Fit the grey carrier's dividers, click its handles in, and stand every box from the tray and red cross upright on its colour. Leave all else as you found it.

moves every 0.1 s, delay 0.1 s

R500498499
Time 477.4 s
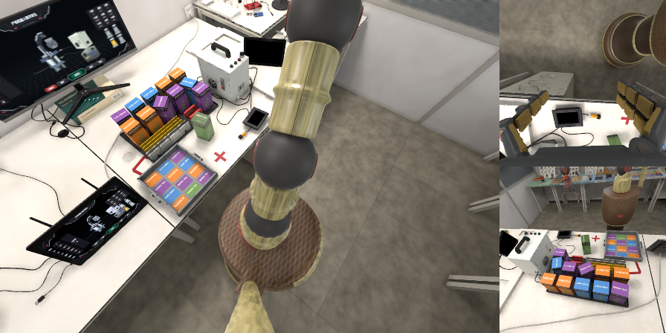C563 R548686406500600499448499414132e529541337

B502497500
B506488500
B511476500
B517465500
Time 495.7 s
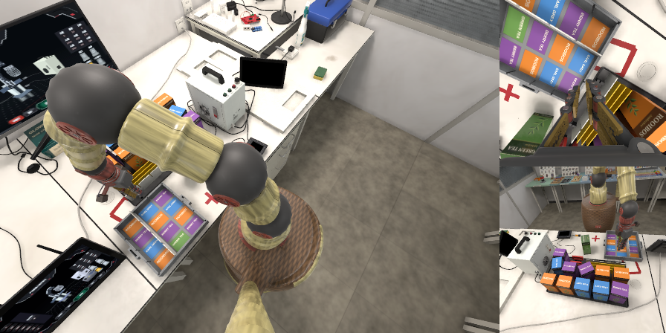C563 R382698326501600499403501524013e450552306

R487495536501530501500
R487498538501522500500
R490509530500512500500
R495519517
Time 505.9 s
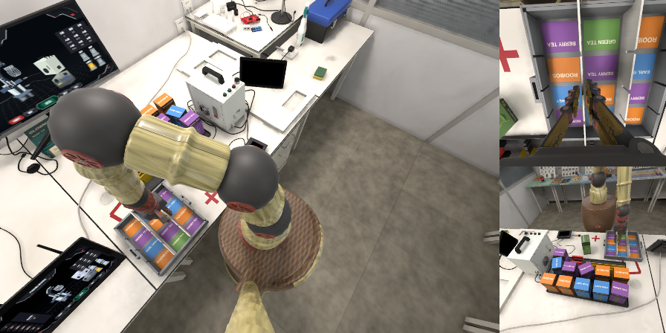C563 R411717303501600501439501420013e455551296

R481469526499509500500
R476477530499521500500
R477485528500531500500
R478488527500537500500
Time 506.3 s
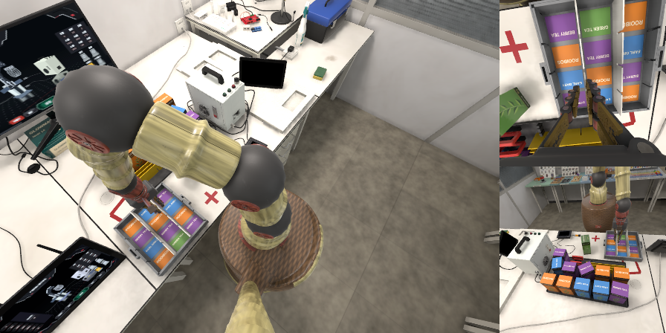C563 R404707311500600499429500430013e457548300

R476486529500538500500
R474486533500538500500
R472487536501538500500
R472489536501538500500
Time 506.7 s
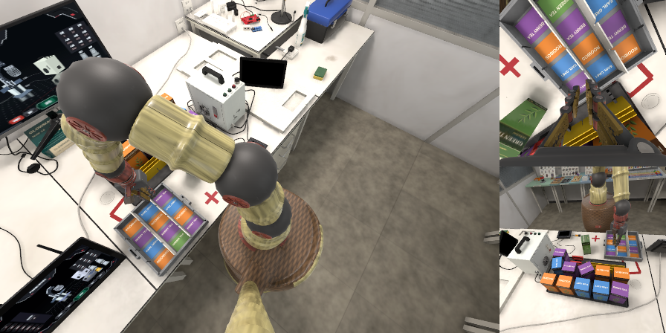C563 R394702323500600499403500476013e455549305

R474490533501538501500
R477491529501538501500
R479491526501537501500
R478494528500531500500
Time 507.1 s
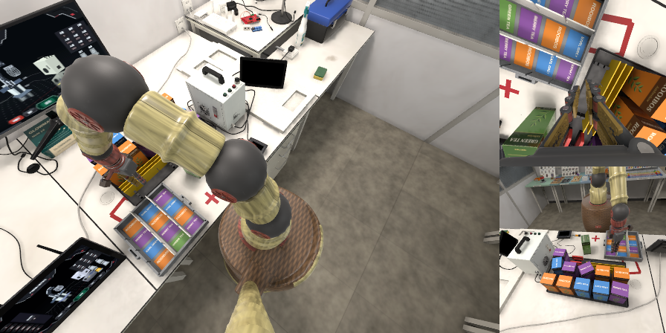C563 R382698337501600500407501536013e450554312

R476498530500523500500
R481509524500512501500
R490519514501504501500
R498515505
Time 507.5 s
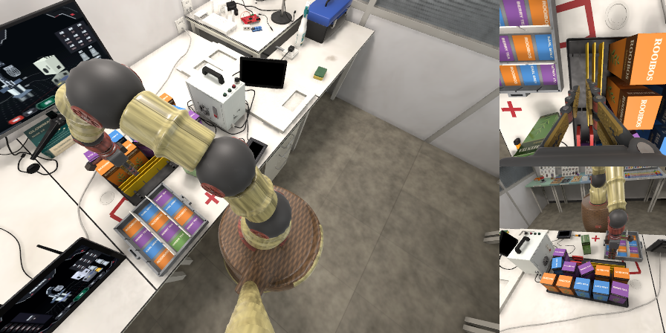C563 R373699347501600499420501560013e445559316

hold
hold
hold
hold
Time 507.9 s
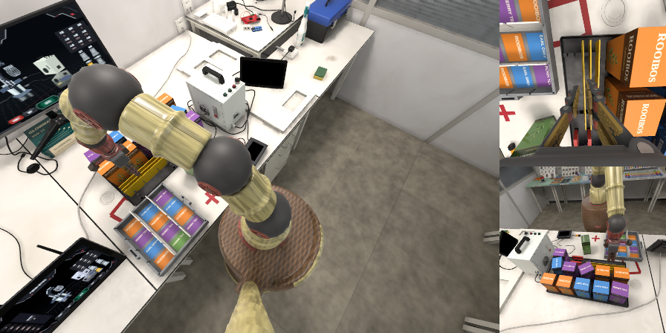C563 R373703348500600500420500560013e443561317

hold
R507510509
R512520517
R513529518
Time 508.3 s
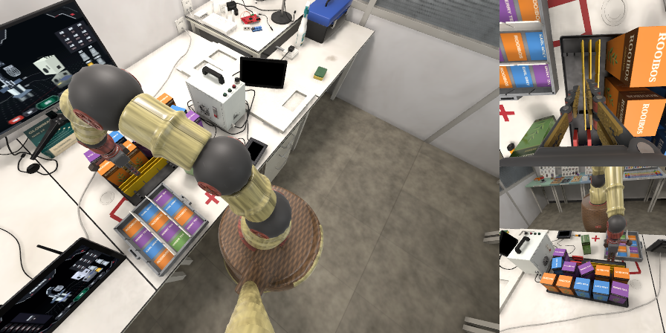C563 R373704349500600501420500560013e443562318

R509529514
R507529508
R505524504
R503514501
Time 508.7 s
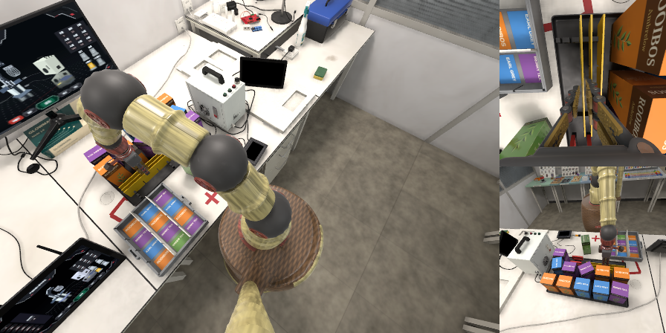C563 R377717355501600500420500560013e440569323

R502504501500501501500
hold
hold
R501498501500500500487
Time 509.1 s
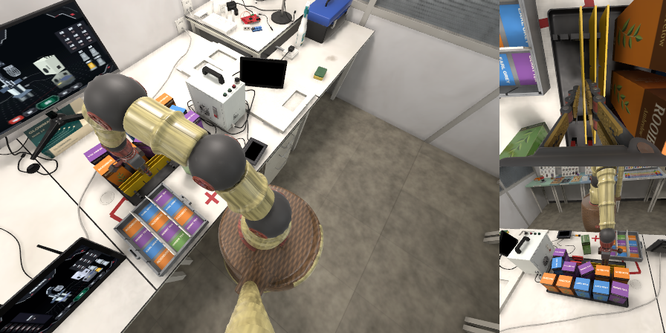C563 R377720355500600500420500560013e439571325

hold
hold
hold
hold
hold
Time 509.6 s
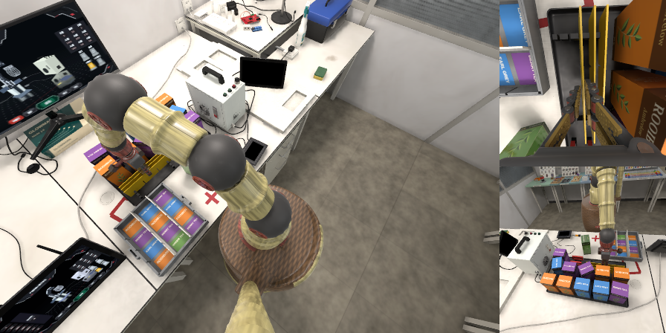C563 R377720355500600500420500560003e439571324

hold
hold
hold
hold
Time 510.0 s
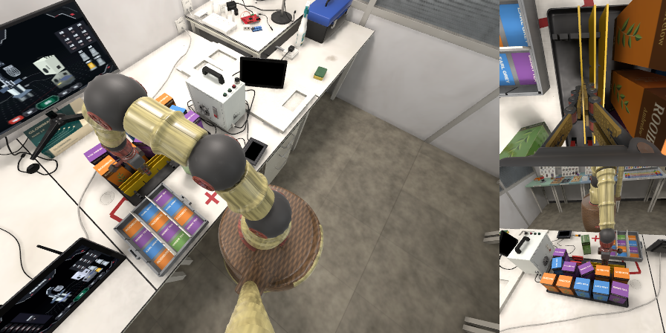C563 R377720355500600500420500560002e439571324

hold
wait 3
R501482500
R503466498
R509451486
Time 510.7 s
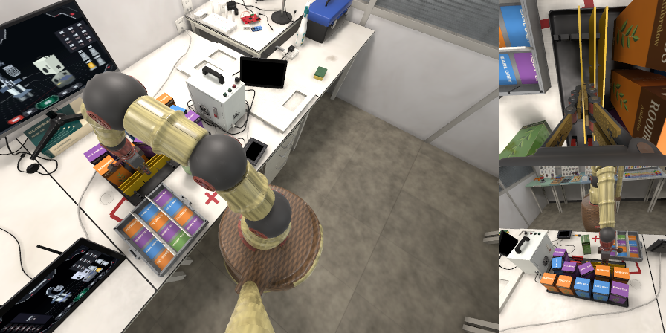C563 R378717355500600500420500561002e440570324

R519452470
R527463453
R533480443500500498500
R536490438
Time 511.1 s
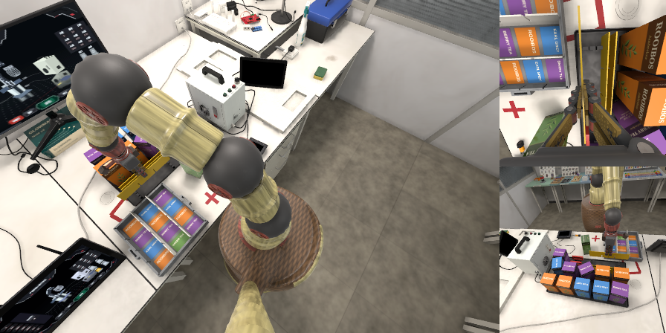C563 R385701341499600501420499561002e450555315

R536491438
R537491438
R537491438500500499500
R537491438
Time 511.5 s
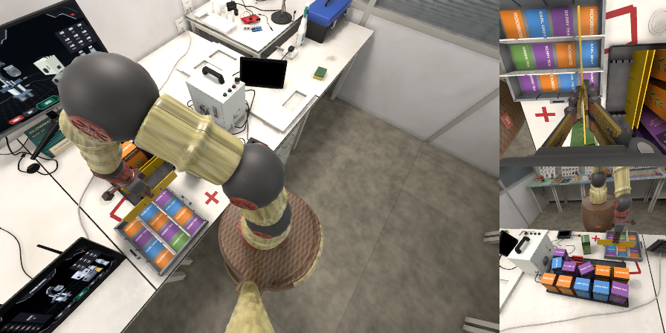C563 R400698317501600502420499561002e460546302

R536491437
R536494438
R534498442499500498500
R525508459
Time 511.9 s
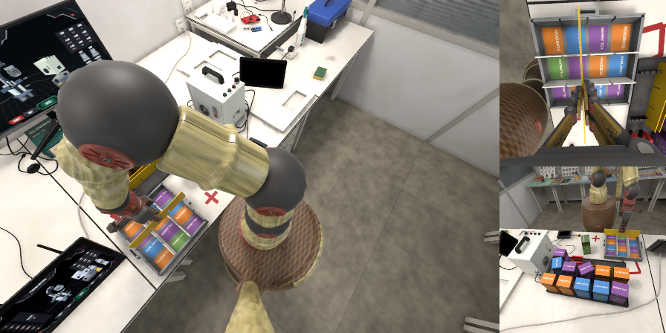C563 R413695292501600503420499561002e470539289

R514517477
R506515492
hold
R502498500
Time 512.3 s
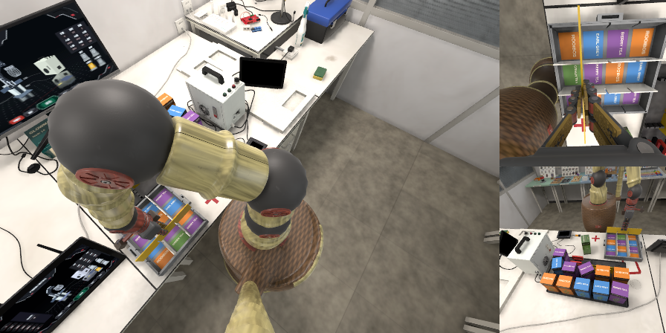C563 R418701284503600503420501561002e469541284

hold
hold
hold
hold
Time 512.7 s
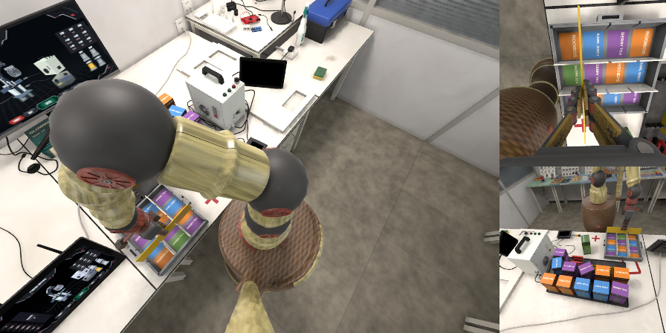C563 R419700284503600503420500561002e469540284

R501499500
R501499500
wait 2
R501502501
R500506501
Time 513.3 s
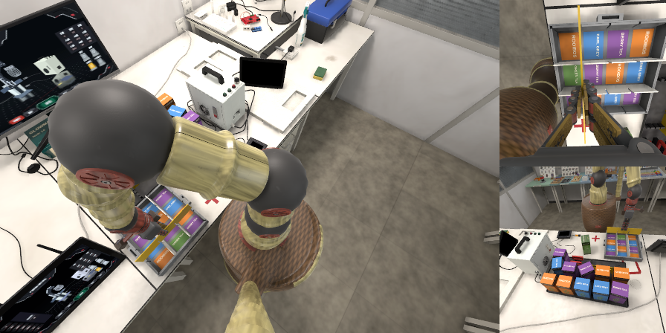C563 R419701283503600503420501561002e469541284

R500509500
R500508500
R501508500
R502507500
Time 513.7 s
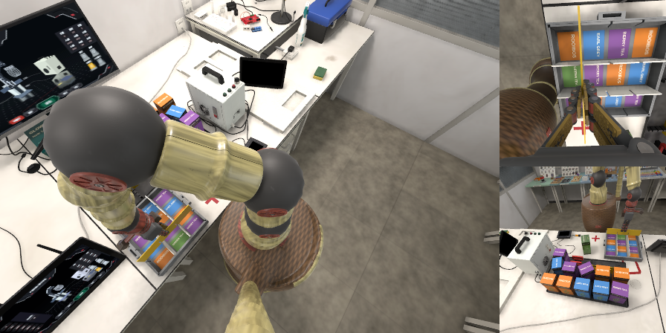C563 R418704284503600503420501561002e466543284

R502508500
R501507500
R501505501
R501501501
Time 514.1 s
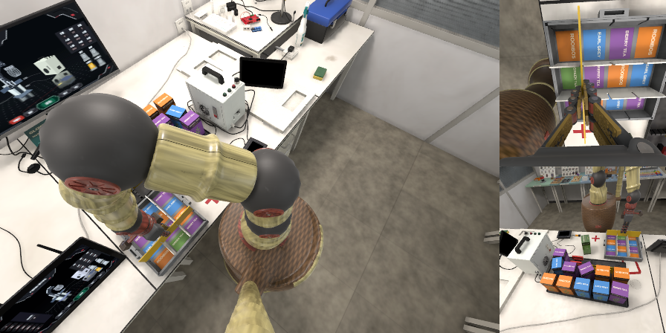C563 R418708283503600503420501561002e463545284

R502501500
R502502500
R501502500
R499501499
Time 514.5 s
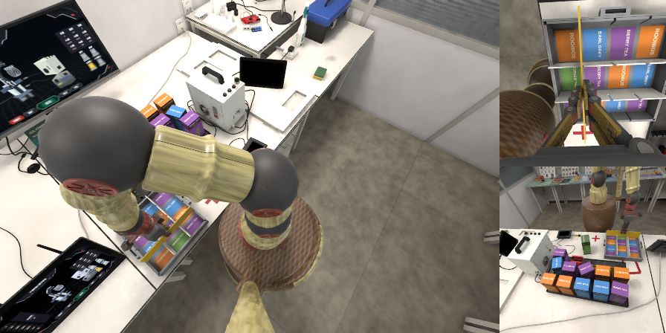C563 R418710284503600503420501561002e461546284

R500501499
R501502500
R501503500
R501503500
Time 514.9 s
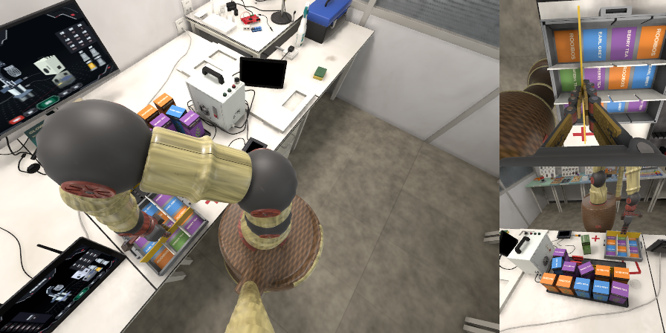C563 R418711283503600503421501561002e460547284

R501502500
hold
hold
R501498500
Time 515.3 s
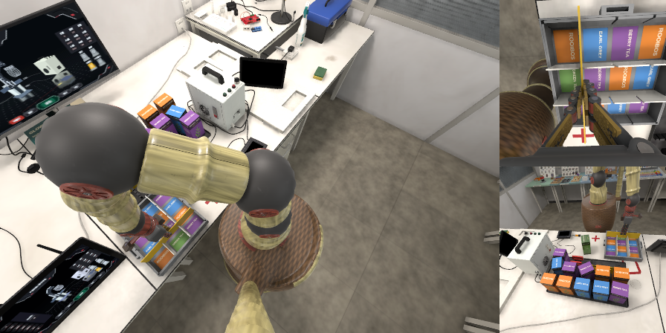C563 R418712283503600503421501561002e459548284

R501499500
R501504501499500501500
R502509501
R502512501499500501500
R502511501499500501500
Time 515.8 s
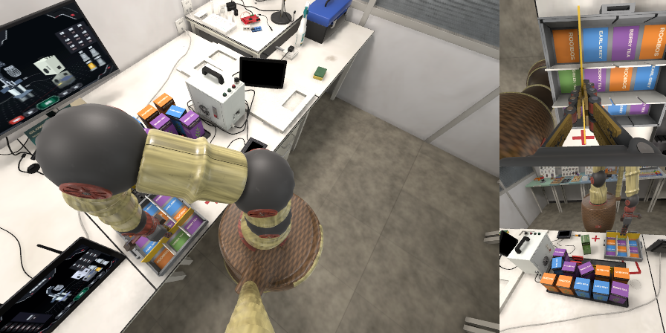C563 R418715283502600502421501561002e457550284

R502511501
R502510501499500501500
R502506501
hold
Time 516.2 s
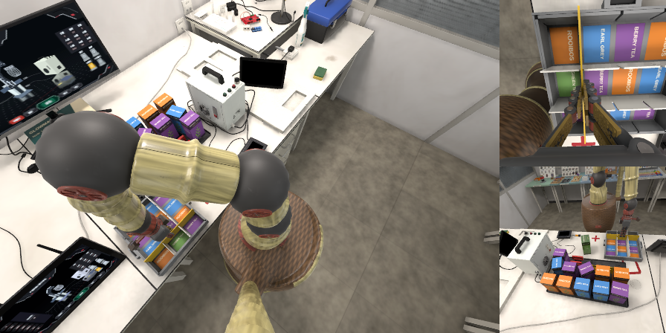C563 R419720284501600500420501561002e455552285

hold
hold
R501498500
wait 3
R501499501500500500510
R501499501500500500507
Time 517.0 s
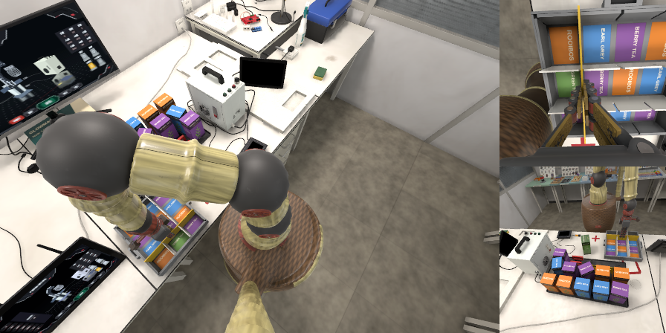C563 R418720284501600500420501561002e455553285

hold
hold
hold
hold
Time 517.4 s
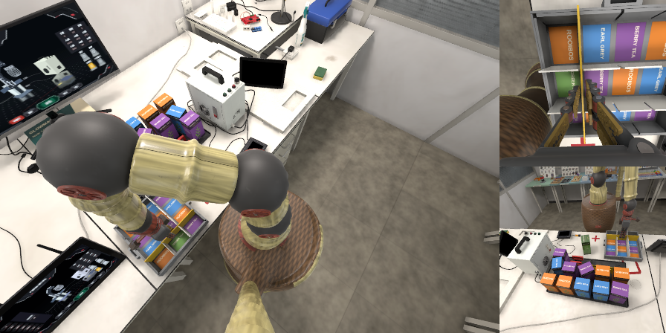C563 R418720284501600500420501561013e454553285

hold
hold
R501483501
R498469505
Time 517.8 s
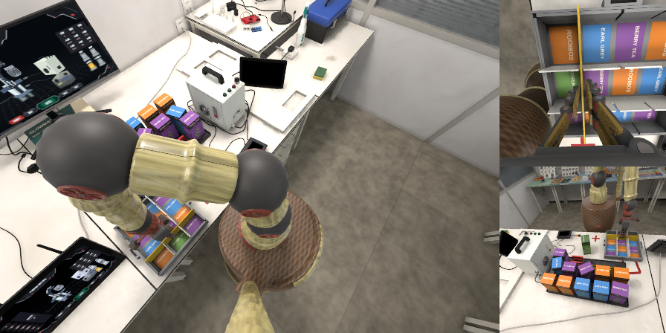C563 R419720284501600500420501560013e456552285

R486463520
R474468538
R463476551500500500500
R460483556
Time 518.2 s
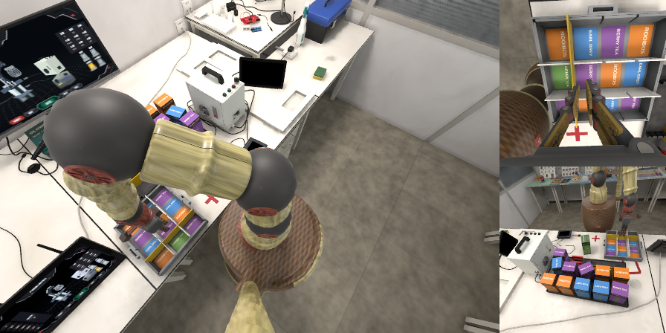C563 R412708291500600500420500560013e460546290

R460487557
R461487557
R461486557
R461486557
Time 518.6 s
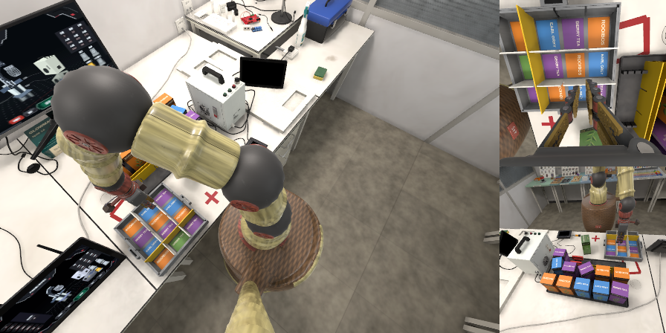C563 R397702313501600499420501560013e456548300

R461487557
R461488557
R460490557
R463495553501499501500
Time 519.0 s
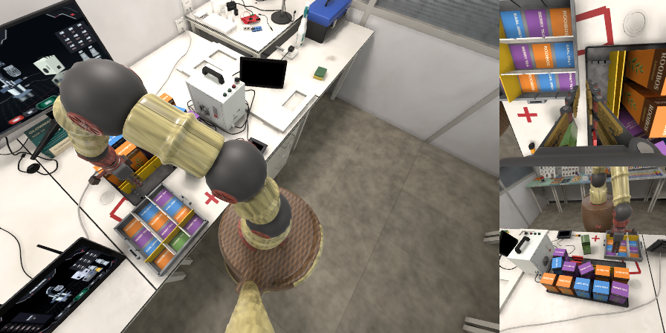C563 R380698335501600499420501560013e449554310

R475509537
R488521519
R498518506
hold
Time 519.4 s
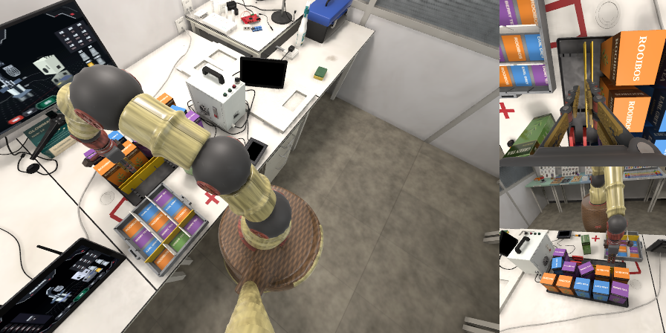C563 R369701350501600499420502560013e442563318

hold
R502499500
hold
hold
